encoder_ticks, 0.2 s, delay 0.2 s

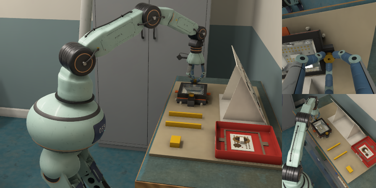R joints -48 55 55 -6 65 -2, 438 494 78, 0 1 -100, 63 78 1, 21, tips 0 -18 146, 17 8 146, -16 9 145. Torso joints 287. Base. Camera 509 -1284 617, -19 92 -33, 98 20 1
1507,2676,2669,1984,2787,2030,21,0,-18,146,17,8,146,-16,9,145,287,0,0,2048

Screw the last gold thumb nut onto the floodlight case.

1507,2682,2662,1983,2790,2612,6,0,1,136,-7,-5,130,8,-5,129,287,0,0,2048
